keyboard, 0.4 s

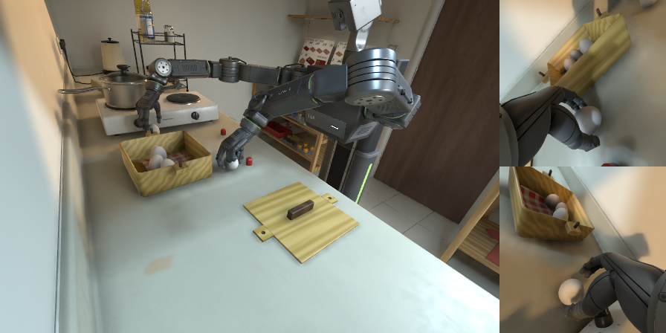R -338 345 838, 0 100 0, -32 0 -95, 58, tips 13 4 105, 20 74 105, 6 75 105, -9 34 55, -18 33 50. L -33 381 648, 0 100 0, 86 0 52, 48, tips 13 -8 105, 20 -69 106, 5 -68 105, -8 -34 56, -18 -33 50. Base. Camera 403, 4 52 86, 100 -7 0

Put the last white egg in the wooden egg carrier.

R> f18 x2 thumb 0 2 0 L> f1 x12 thumb 0 -4 0 index 0 7 0 middle 0 6 0
